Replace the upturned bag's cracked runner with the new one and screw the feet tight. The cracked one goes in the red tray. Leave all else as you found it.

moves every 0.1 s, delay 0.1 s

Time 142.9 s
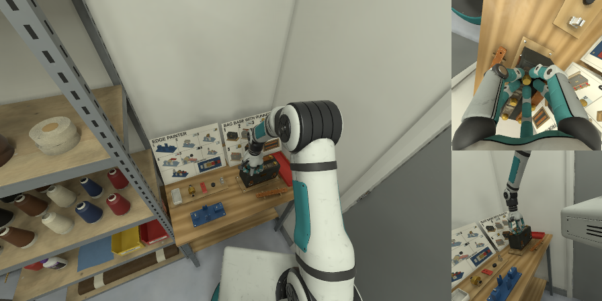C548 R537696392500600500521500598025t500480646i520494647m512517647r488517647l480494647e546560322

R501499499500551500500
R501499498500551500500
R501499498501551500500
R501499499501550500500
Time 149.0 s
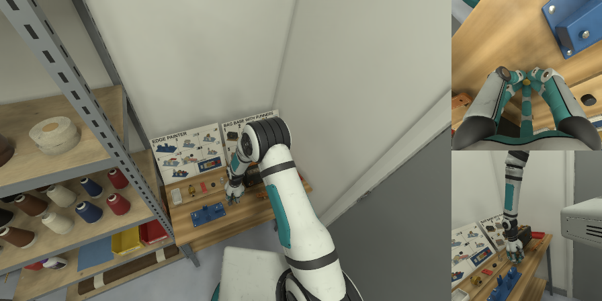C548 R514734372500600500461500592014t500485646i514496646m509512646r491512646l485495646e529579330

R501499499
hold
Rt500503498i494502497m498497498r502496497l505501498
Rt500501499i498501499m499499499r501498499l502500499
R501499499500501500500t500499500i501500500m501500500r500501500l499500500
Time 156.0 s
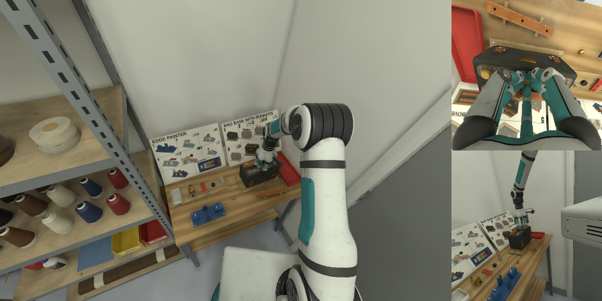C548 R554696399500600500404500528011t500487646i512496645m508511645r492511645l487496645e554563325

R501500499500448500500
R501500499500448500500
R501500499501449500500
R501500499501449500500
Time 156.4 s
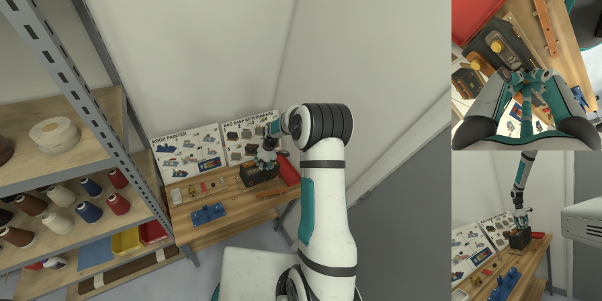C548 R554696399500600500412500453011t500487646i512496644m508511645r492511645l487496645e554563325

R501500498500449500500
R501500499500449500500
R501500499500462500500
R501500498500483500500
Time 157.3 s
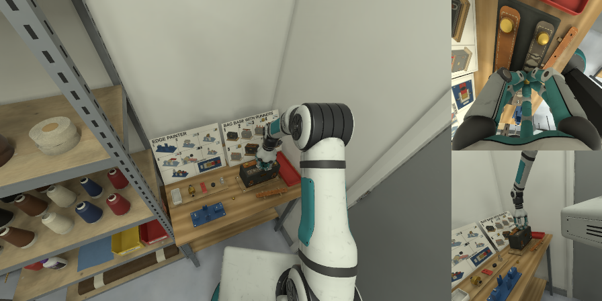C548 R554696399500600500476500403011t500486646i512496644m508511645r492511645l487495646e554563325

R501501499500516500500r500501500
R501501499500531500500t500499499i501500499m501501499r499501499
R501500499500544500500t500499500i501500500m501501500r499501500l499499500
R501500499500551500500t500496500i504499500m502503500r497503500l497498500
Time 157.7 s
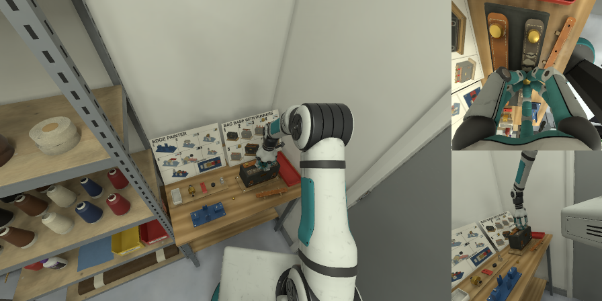C548 R554696399500600500452500412014t500485646i513495644m508512645r492513645l486496646e554563325

R501500499500552500500i503499500r497503500l497498499
R501499499500551500500t500498500r498502500l497498500
R501498499500551500500t500498500i502500501m501501501r499501501
R501499499501551500500m501501501
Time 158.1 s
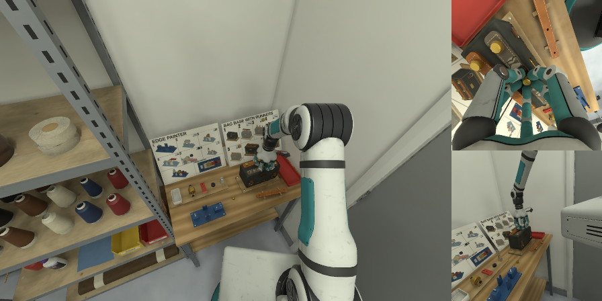C548 R554696399500600500404500471021t500481646i516494644m510515645r489515645l483494645e554563325

R501499499501550500500i503499502m501501501r500501501l499500501
R500499499500550501500m501501501r500501501l499500501
R500499499500551501500
R501499499500551500500
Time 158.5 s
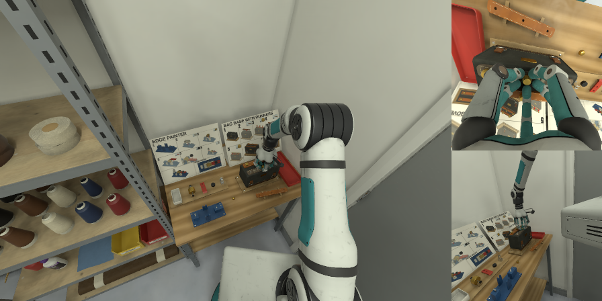C548 R554696399500600500411500545023t500480646i518494646m511516646r488516646l481493646e554563325

R501499499500551500500
R501499499500551500500
R501499499500551500500
R501499499500550500500
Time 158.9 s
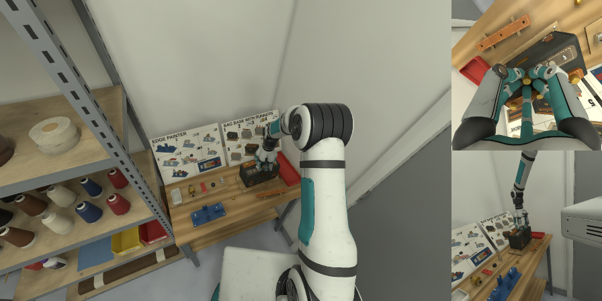C548 R554696399500600500468500595024t500480646i519494646m512516647r488517647l481493646e554563325

R501499498500550500500
R501499498500551500500
R501499499500551500500
R501499499501551501500
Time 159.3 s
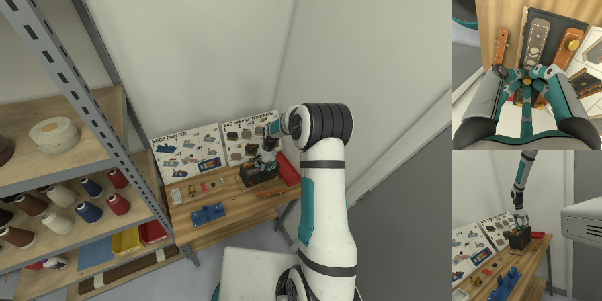C548 R554696399500600500543500590024t500480646i519494646m512516647r488517647l481493646e554563325

R501499499501551500500
R501499499500551500500
R500499499500550500500
R501499499500550500500
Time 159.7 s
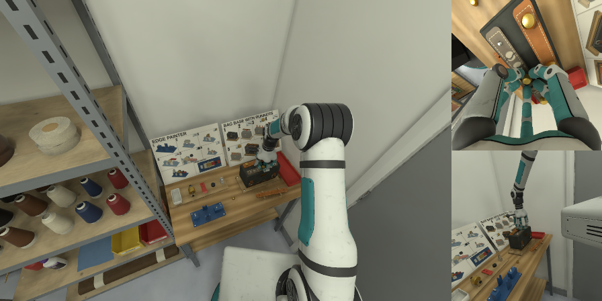C548 R554696399500600500594500535024t500480646i519494646m512516647r488517647l481493646e554563325

R501499499500551500500
R501499498500551500500
R501499498501551500500
R501499499501551500500
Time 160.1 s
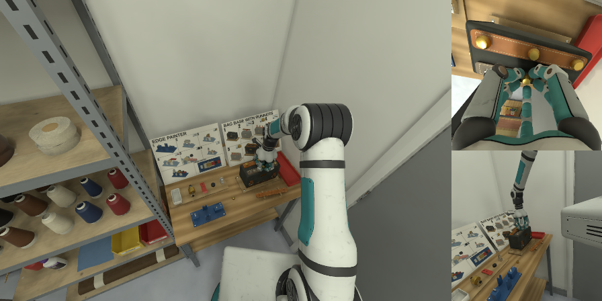C548 R554696399500600500592500460024t500480646i519494646m512516647r488517647l481493646e554563325

R501499499500551500500
R501499499500550500500
R501499499500537500500
R501499499500517500500
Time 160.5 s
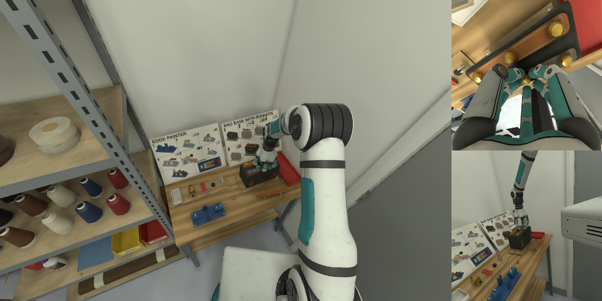C548 R554696399500600500538500408024t500480646i519494646m512516647r488517647l481493646e554563325

hold
hold
R500499499t500501500i499501500m499498500r501498500l502501500
R500499499500499500500t500504500i496502500m497496500r503496500l504502500
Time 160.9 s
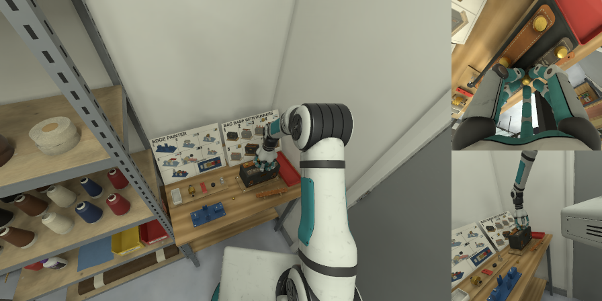C548 R554696399500600500524500403024t500480646i519494646m512516647r488517647l481493647e554563325

R500499498500498500500m497496500r503496500l505502500
R501499498501495500500t500504500i496501500m497496500r503496500l505502500
R501498499501478501500t500501500i498500499m498498499r502497499l502501499
R501499499500459501500t500504498i494502497m496494496r504494496l506502496
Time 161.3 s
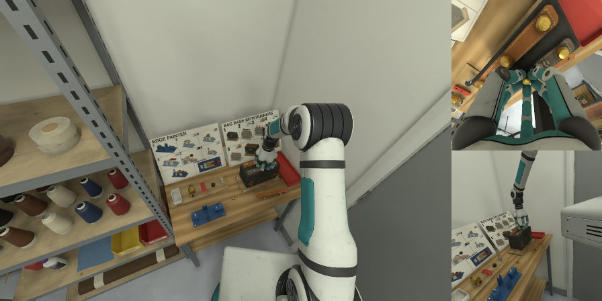C548 R554696399500600500532500405015t500484646i516495647m509513647r491513647l485495647e554563325

R501499499500450500500l506502496
R501499499500448500500i494502497m497493496
R501499499500448500500
R501499499500448500500i494501497
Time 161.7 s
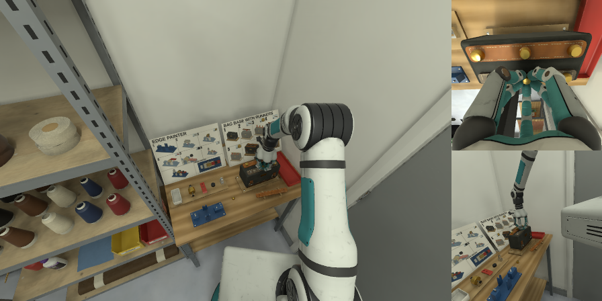C548 R554696399500600500588500452013t500485646i515496646m508512646r492511646l486495646e554563325

R500499499500448500500r504497497
R500499499500448500500
R501499499500448500500
R501499499500448500500m498493496
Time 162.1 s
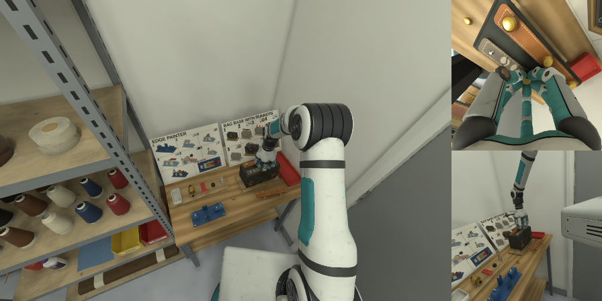C548 R554696399500600500596500528013t500485646i514496646m508512646r492511646l486495646e554563325

R501499499500448500500t500504498r503497498
R500499498500448501500
R500499498500448501500
R501499498500448500500
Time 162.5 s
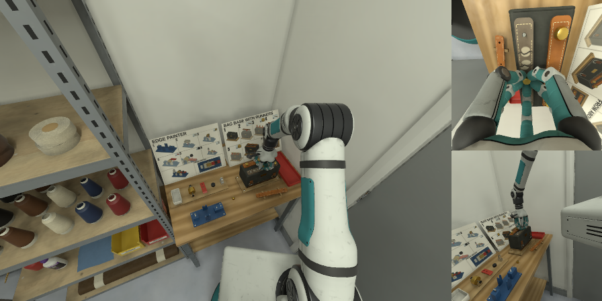C548 R554696399500600500548500588013t500485646i514496646m508512646r492512646l486496646e554563325

R501499498500448500500
R500499498500448500500
R501499498500448500500
R501499498500448500500
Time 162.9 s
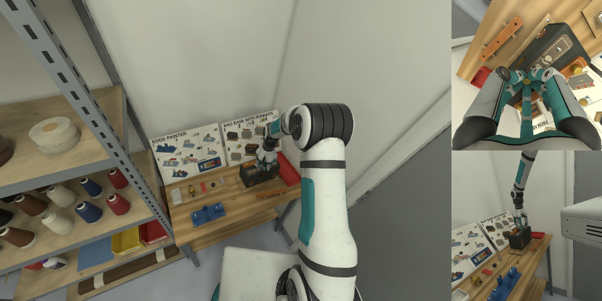C548 R554696399500600500471500596013t500485646i514496646m508512646r492512646l486496646e554563324

R501499498500448500500
R501499498500448500500
R501499498500448500500
R501499498500448500500
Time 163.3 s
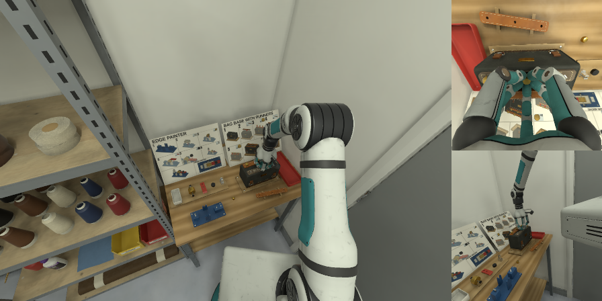C548 R554696399500600500412500547013t500485646i514496646m508512646r492512646l486496646e554563324

R501499498500448500500
R501500499500448500500
R501500499500448500500
R501499498500448500500
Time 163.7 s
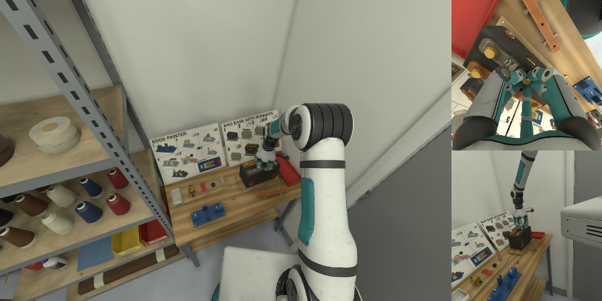C548 R554696399500600500404500471013t500485646i514496646m508512646r492512646l486496646e554563325

R501499499501448500500
R501500499501448500500
R501499499500449500500
R501499499500462500500
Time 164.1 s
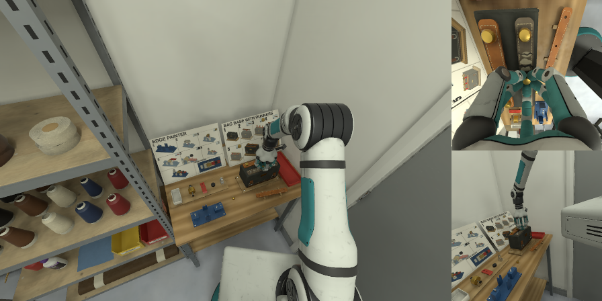C548 R554696399500600500453500412013t500485646i514496646m508511646r492512646l486495646e554563325

R501500499500483500500
hold
hold
Rt500503498i496501498m499495498r502498499l503501498
R501499499500502500500t500501500i499500500m500499500r501499500l501500500
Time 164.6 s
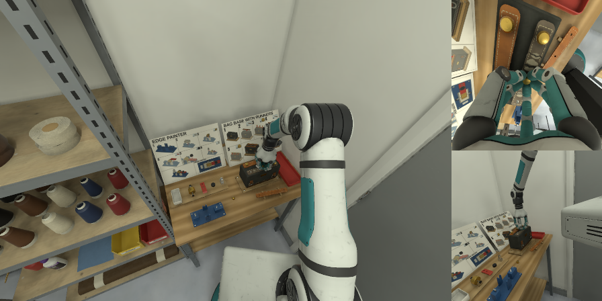C548 R554696399500600500476500403013t500485646i514496646m508511646r492512646l486495646e554563325

R501499499500508500500t500499500i501500500m500501500r500501500l499500500
R501500499500515500500
R501500499501530500500t500499500i501500500m500501500r499501500l499500500
R501499499501544500500t500499500i501500500m501501500r499501500l499499500
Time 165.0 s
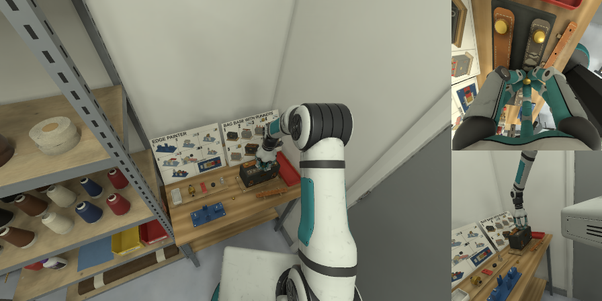C548 R554696399500600500465500406015t500484646i515495646m509513646r492513646l485496646e554563325

R501499499500550500500t500497500i503499500m502502500r498502500l498498500
R501499499500551500500
R501499499500551500500m502502500r498502500l498499500
R501499499500550500500m501502500l498500500
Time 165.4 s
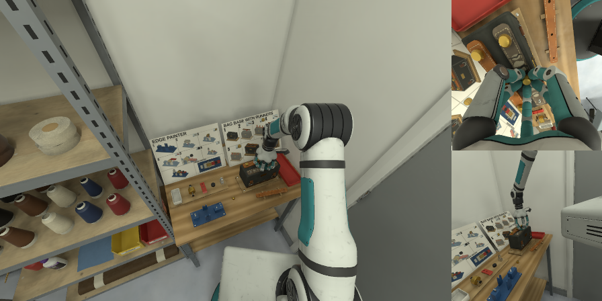C548 R554696399500600500412500452020t500481646i517495646m510514646r490515646l483494646e554563325

R501499499500550500500t500499500i501499500m501502500r498501500
R501499498500551500500t500499501i501499501l498500501
R501499498500551500500r499501501
R501499499501551500500
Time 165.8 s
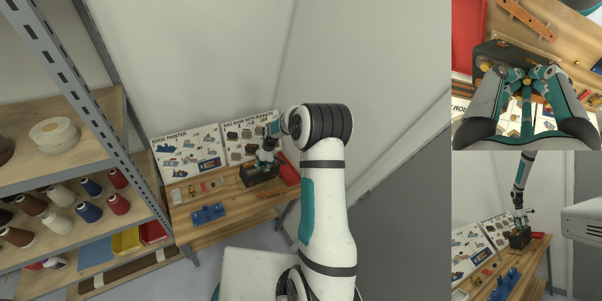C548 R554696399500600500404500527024t500480646i519494646m512516646r488516646l481494646e554563325

R501499499501551500500
R501499499500551501500
R501499499500551501500
R501499499500551500500
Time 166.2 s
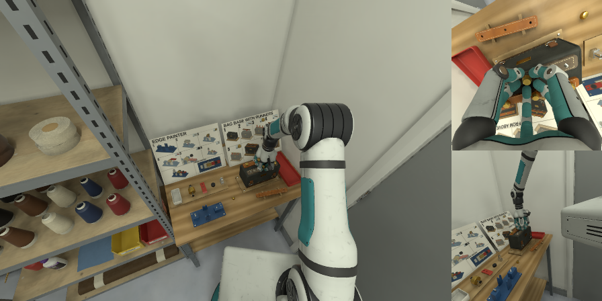C548 R554696399500600500450500586025t500480647i519493647m512516646r488517647l480494647e554563325

R500499499500550500500
R500499499500550500500
R501499499500551500500
R501499499500551500500
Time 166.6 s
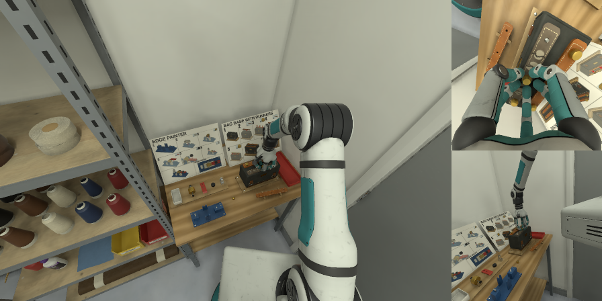C548 R554696399500600500524500597025t500480647i519493647m512516646r488517647l480494647e554563325

R501499499500551500500
R501499499500551500500
R501499498501551500500
R501499498501551500500
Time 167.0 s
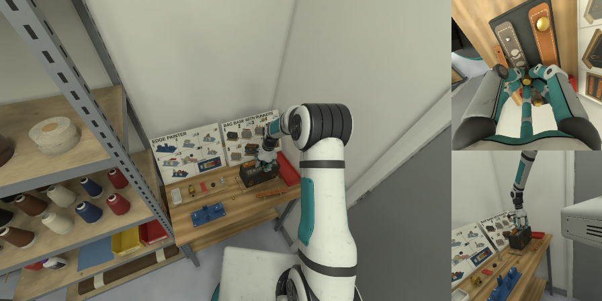C548 R554696399500600499585500553025t500480647i519493647m512516646r488517647l480494647e554563325

R501499499500551500500
R501499499500550500500
R501499499500550500500
R501499499501551500500
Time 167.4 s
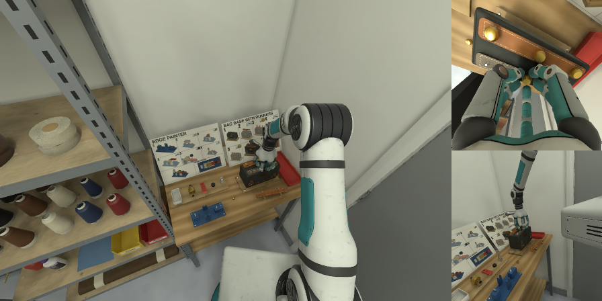C548 R554696399500600500598500479025t500480647i519493647m512516646r488517647l480494647e554563325

R501499499501551500500
R501499498500551500500
R501499499500551500500
R501499499500537500500
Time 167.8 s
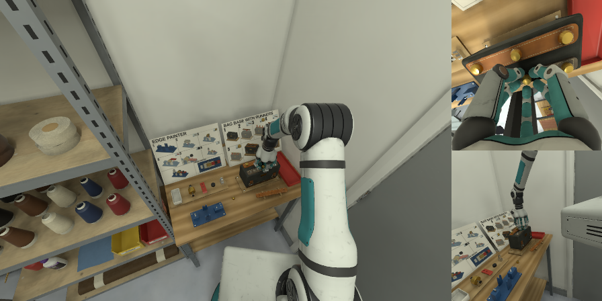C548 R554696399500600500555500417025t500480647i519493647m512516646r488517647l480494647e554563325

R501499499500516500500
R501499499500504500500
hold
Rt500501500i499501500r501499500l501500500
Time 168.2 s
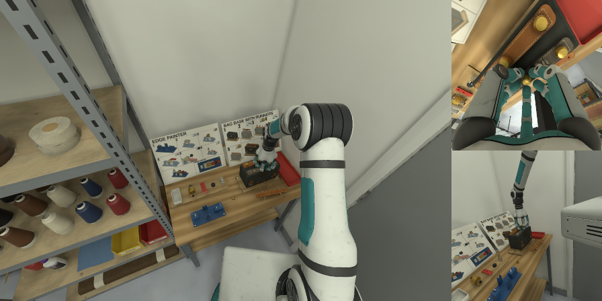C548 R554696399500600500524500403025t500480647i519493647m512516646r488517647l480494647e554563325

Rt500504500i496502500m498498501r503496500l504501500
R500498499500499500500t500506500i495502500m498497501r503495500l505501500
Ri495502500m497496500r503495500l505502500
R501499499501498500500t500502499i497501499m498497499r502497499l503501499
R501499498501485501500t500505497i493502496m496494496r505494496l507502496
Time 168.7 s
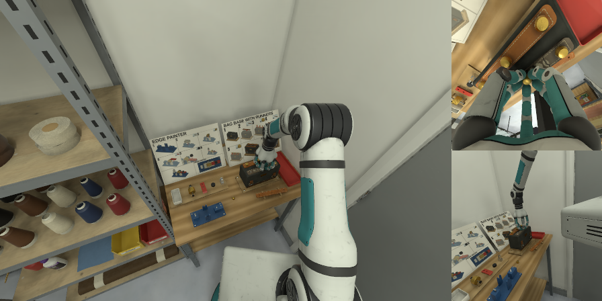C548 R554696399500600500525500403017t500484647i515495647m510514647r490513647l485495647e554563325

R501499498500465501500t500505497i492502496m496494496r506493495l507502496
R501499499500452500500
R501499499500449500500t500505497i493502496l506503497
R501499499500448500500r505494496
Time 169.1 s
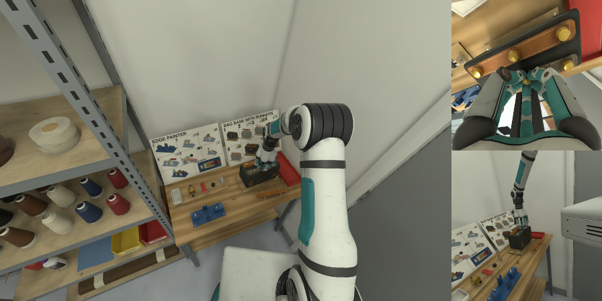C548 R554696399500600500565500424014t500485646i514496647m509512646r491512647l486495646e554563325

R501499499500448500500
R501499499500448500500
R501499499500448500500
R501499499500448500500
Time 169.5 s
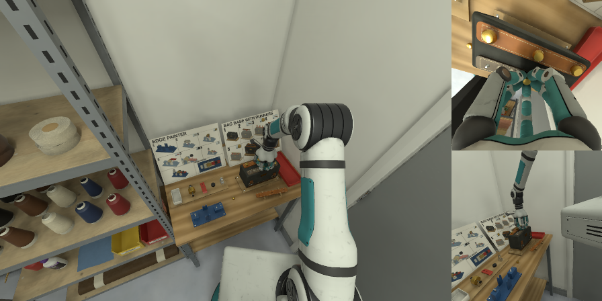C548 R554696399500600500600500492013t500485646i514496646m509512646r491512647l486495646e554563325

R501499499500448500500
R501499499500448500500
R501499499500448501500
R501499499500448501500
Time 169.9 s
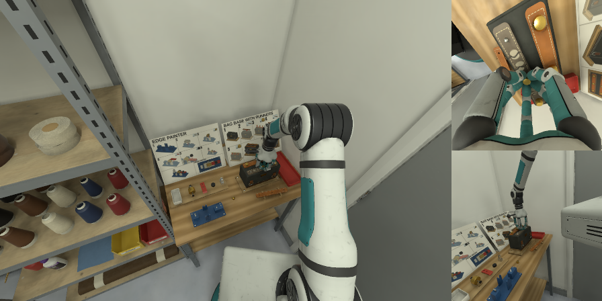C548 R554696399500600500576500565013t500485646i514496646m509512646r491512647l486495646e554563325

R501499499500448500500
R501499499500448500500
R501499499500448500500
R501499499500449500500i493501496
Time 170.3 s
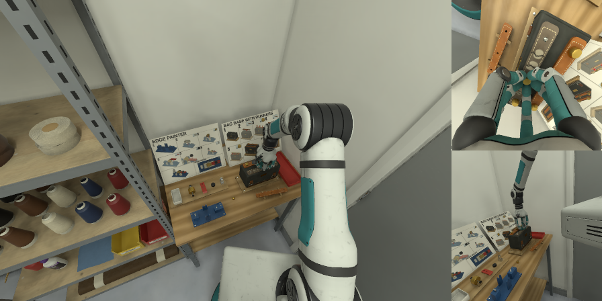C548 R554696399500600500508500600013t500485646i514496646m509512646r491512647l486495646e554563325

R501499499500449500500
R501499499500448500500
R501499499500448500500
R501499498500448500500
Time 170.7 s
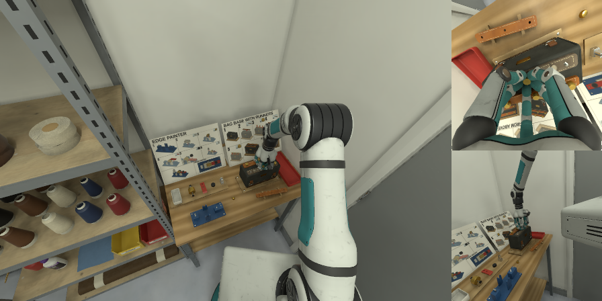C548 R554696399500600500435500576013t500485646i514495646m509512646r491512647l486495646e554563325

R501499498500448500500
R501499499500448500500
R501499499500448500500
R501499498500448500500t500504498r505493495
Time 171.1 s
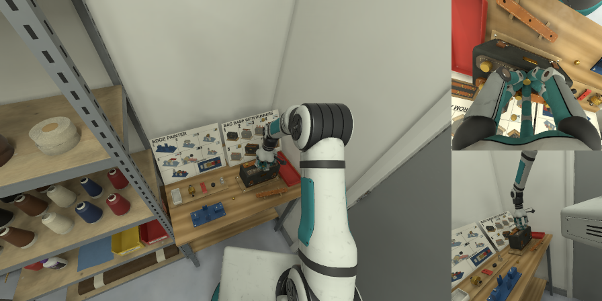C548 R554696399500600500400500508013t500485646i514495646m509512646r491512647l486495646e554563325

R501499498500448501500
R501499499500448501500i493501497m498496498l506503496
R501499499500448500500
R501499498501448500500
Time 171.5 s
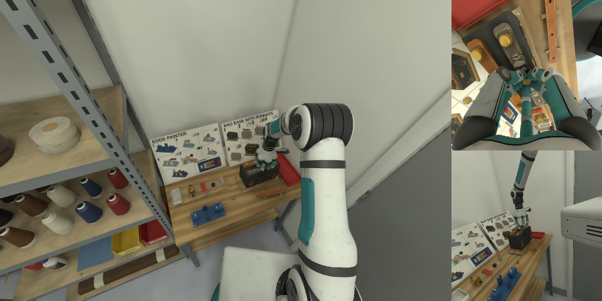C548 R554696399500600500424499435013t500485646i514495646m509512646r491511646l486495646e554563325

R501499498501455500500
R501499499500474500500
hold
hold
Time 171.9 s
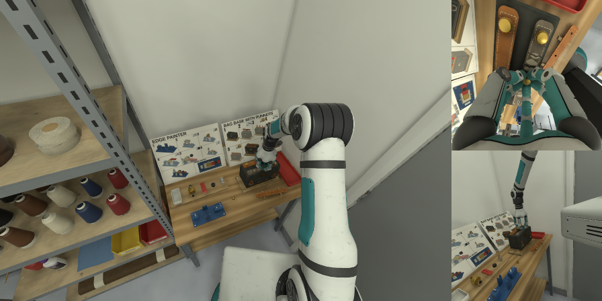C548 R554696399500600500476500403013t500485646i514495646m509512646r491511646l486495646e554563325

Rm498497498r505495496l505502497
R501499499500502500500t500502499i497500498m499499499r502498498l502501498
R501499499500508500500t500499500i501500500m500501500r499500500l499500500
R501499499500516500500
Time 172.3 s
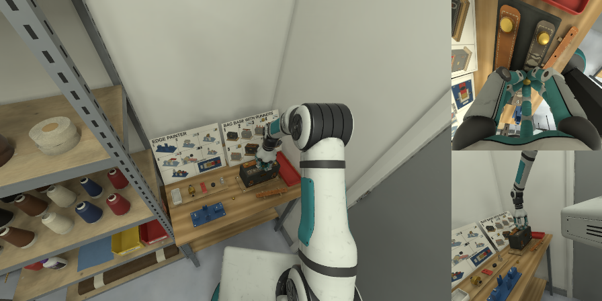C548 R554696399500600500475500403014t500485646i514495646m509512646r491512646l486495646e554563325

R501499498500530500500t500499500i501500500m500501500r499500500
R501499498500544500500t500499500i501500500m501501500r499501500l499499500
R501499499500550500500t500498500i502499500m502502500r499502500l498499500
R501500499500551500500t500497500i503499500r498502500l497498500
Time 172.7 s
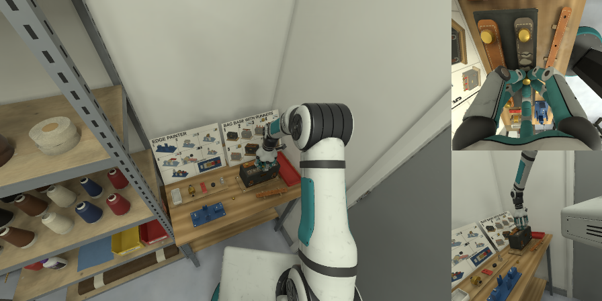C548 R554696399500600500437500423017t500483646i516495646m510513646r490513646l484495646e554563325

R501500499500551500500r498502500
R501499499500551500500t500498500i503500500m501501500r499502500
R501498499500551500500i502500500m501501500
R501498499500550500500r500502500
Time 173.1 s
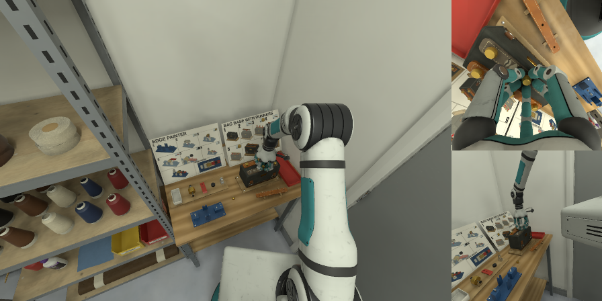C548 R554696399500600500401500489022t500480646i518494646m511515646r488515646l482494646e554563325

R501499499500550500500m501501500l499500500
R500499499500551500500
R500499499500551500500
R501499499500551500500
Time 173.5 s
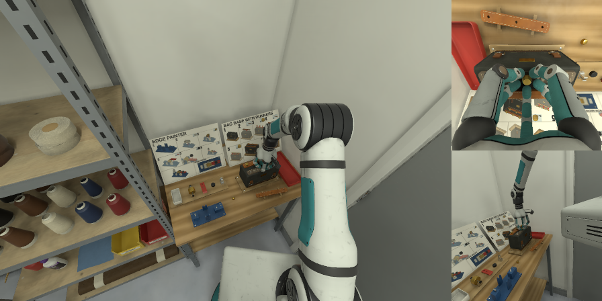C548 R554696399500600500421500561024t500480646i520494646m512516646r488517646l481494646e554563325

R501499499500551500500
R501499499500551500500
R501499498500551500500
R501499498500551500500
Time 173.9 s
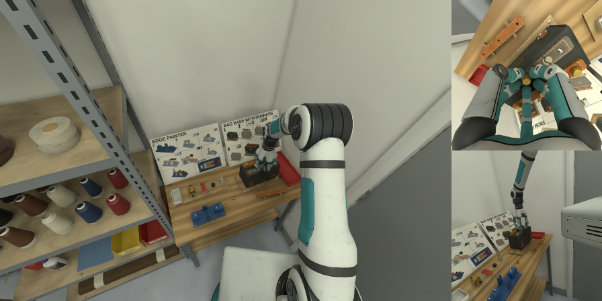C548 R554696399500600500486500599025t500480646i520494646m512516646r488517646l480494646e554563325

R501499499500551500500
R501499499501550500500
R501499499501550500500
R501499499500551500500
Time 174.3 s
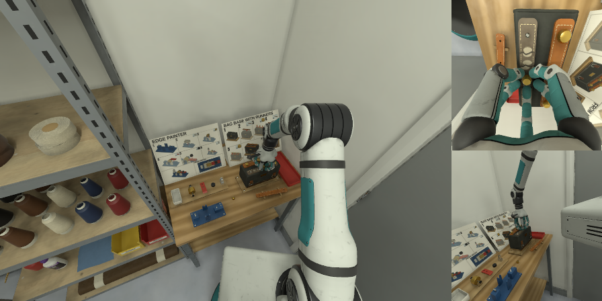C548 R554696399500600500559500581025t500480646i520494646m512516646r488517646l480494646e554563325

R501499499500551500500
R501499499500551500500
R501499499500551501500
R501499499500551500500
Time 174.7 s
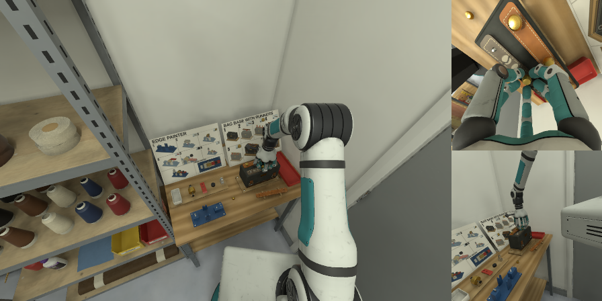C548 R554696399500600500599500517025t500480646i520494646m512516646r488517646l480494646e554563325

R501499498500551500500
R500499498501551500500
R501499499501551500500
R501499499500550500500
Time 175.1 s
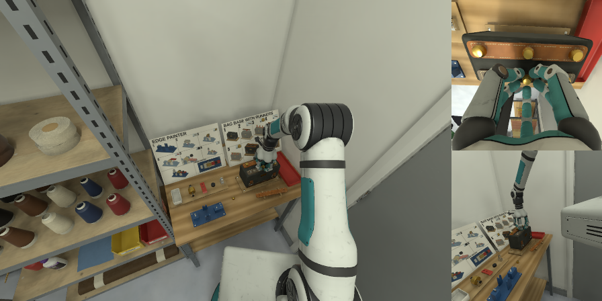C548 R554696399500600500582500443025t500480646i520494646m512516646r488517646l480494646e554563325

R501499499500550500500
R501499499500538500500
R501499499500517500500
hold
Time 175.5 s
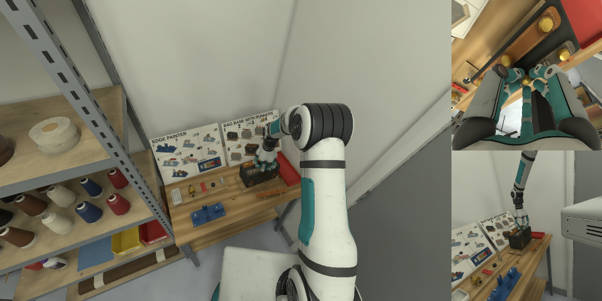C548 R554696399500600500527500404025t500480646i520494646m512516646r488517646l480494646e554563325

hold
Rt500501500i498500500m499500500r501499500l501500500
R500499499500499500500t500504500i496501500m497497500r502496500l504501500
hold
R501499499500495500500t500504500i495502500r503496500l504501500
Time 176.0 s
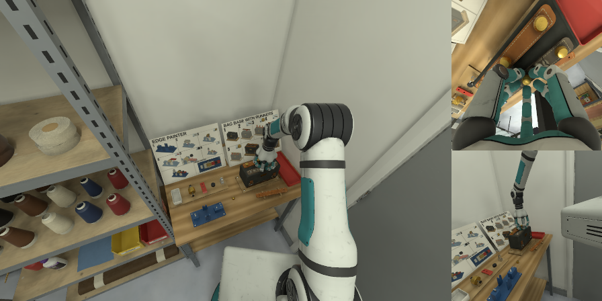C548 R554696399500600500524500403023t500481646i518494647m512516646r489516646l481494646e554563325

R501498499500477500500t500503500m498497500r503497500l504502500
R501498498500458500500t500502499i496501498m498497499r503497498l503501499
R501499498500450500500t500505497i493502495m496494496r505494495l506502496
R501499499500449501500
